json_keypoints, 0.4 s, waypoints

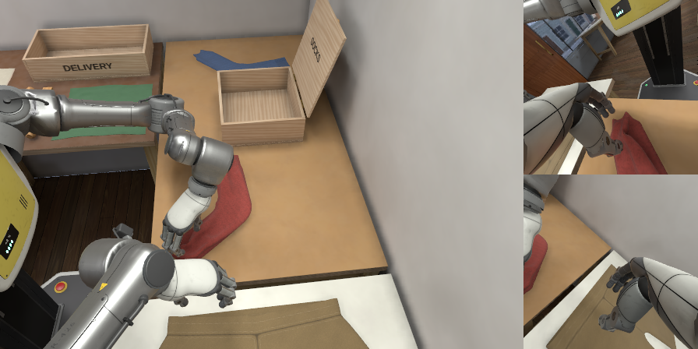R 542 -202 976, 0 0 -100, 99 17 0, 54, tips 13 16 134, 25 85 136, 7 86 135, -11 86 131. L 488 3 866, 0 -1 -100, 71 70 -1, 53, tips 13 -16 134, 25 -85 135, 7 -86 135, -11 -86 131. Base. Camera 621 -522 1697, 7 65 -76, 100 -9 1
{"right": {"points": [542.1, -202.2, 1096.5, 505.8, -208.4, 976.5, 578.3, -195.9, 976.5], "thumb": [12.9, 15.7, 133.8], "index": [25.1, 85.3, 135.6], "middle": [6.8, 85.6, 135.5], "ring": [-11.2, 86.3, 131.1]}, "left": {"points": [488.0, 4.0, 986.4, 514.2, 28.9, 866.2, 461.8, -22.7, 866.6], "thumb": [12.9, -15.8, 134.2], "index": [25.0, -85.5, 135.5], "middle": [6.7, -85.6, 135.2], "ring": [-11.4, -86.4, 131.1]}, "base": [0.0, 0.0, 0.000]}

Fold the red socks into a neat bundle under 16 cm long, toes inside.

{"right": {"points": [541.3, -200.3, 1095.5, 505.2, -206.5, 975.5, 577.4, -194.1, 975.5], "thumb": [12.8, 15.5, 133.8], "index": [25.1, 85.5, 135.6], "ring": [-11.2, 86.4, 131.1]}, "left": {"points": [485.3, 4.3, 940.0, 513.0, 28.3, 820.0, 457.7, -19.7, 820.1], "thumb": [12.8, -15.5, 134.2], "index": [25.0, -85.6, 135.5], "ring": [-11.4, -86.6, 131.1]}}
